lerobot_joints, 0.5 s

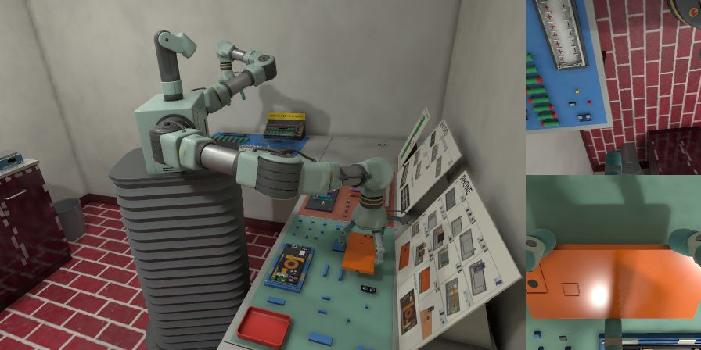R joints 89 44 -104 75 -114 90 -33, 575 -341 856, 0 -1 -100, -80 -60 0, 105, tips 0 -60 147, 51 28 147, -55 32 146. L joints 109 24 63 108 22 128 86, 164 588 1122, 0 0 -100, 0 -100 0, 142, tips 0 82 147, 71 -41 147, -71 -41 147. Torso joints 349. Base. Camera 281 -1075 1450, 1 91 -42, 100 -4 -6
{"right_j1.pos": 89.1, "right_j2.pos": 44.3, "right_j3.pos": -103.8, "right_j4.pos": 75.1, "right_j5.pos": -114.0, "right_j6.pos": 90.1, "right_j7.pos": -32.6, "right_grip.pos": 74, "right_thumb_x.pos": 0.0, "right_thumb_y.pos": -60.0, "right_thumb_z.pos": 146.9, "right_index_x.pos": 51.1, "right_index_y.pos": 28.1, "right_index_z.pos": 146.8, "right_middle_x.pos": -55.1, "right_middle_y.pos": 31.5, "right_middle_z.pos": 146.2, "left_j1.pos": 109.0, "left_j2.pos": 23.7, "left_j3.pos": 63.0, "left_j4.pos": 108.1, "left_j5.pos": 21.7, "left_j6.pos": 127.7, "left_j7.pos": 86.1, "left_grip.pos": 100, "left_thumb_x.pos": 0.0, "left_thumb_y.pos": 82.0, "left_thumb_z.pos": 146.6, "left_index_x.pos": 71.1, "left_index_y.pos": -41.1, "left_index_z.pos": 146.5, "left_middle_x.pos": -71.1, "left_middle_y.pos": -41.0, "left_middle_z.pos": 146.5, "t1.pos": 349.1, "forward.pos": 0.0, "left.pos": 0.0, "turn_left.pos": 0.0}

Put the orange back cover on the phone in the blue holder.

{"right_j1.pos": 91.7, "right_j2.pos": 60.5, "right_j3.pos": -107.1, "right_j4.pos": 109.6, "right_j5.pos": -121.0, "right_j6.pos": 89.4, "right_j7.pos": -13.2, "right_grip.pos": 64, "right_thumb_x.pos": 0.0, "right_thumb_y.pos": -57.0, "right_thumb_z.pos": 147.0, "right_index_x.pos": 46.8, "right_index_y.pos": 27.8, "right_index_z.pos": 147.1, "right_middle_x.pos": -47.5, "right_middle_y.pos": 27.5, "right_middle_z.pos": 146.7, "left_j1.pos": 109.0, "left_j2.pos": 23.7, "left_j3.pos": 62.9, "left_j4.pos": 108.0, "left_j5.pos": 21.6, "left_j6.pos": 127.7, "left_j7.pos": 86.2, "left_grip.pos": 100, "left_thumb_x.pos": 0.0, "left_thumb_y.pos": 82.0, "left_thumb_z.pos": 146.6, "left_index_x.pos": 71.1, "left_index_y.pos": -41.1, "left_index_z.pos": 146.5, "left_middle_x.pos": -71.1, "left_middle_y.pos": -41.0, "left_middle_z.pos": 146.5, "t1.pos": 348.7, "forward.pos": 0.0, "left.pos": 0.2, "turn_left.pos": 0.0}
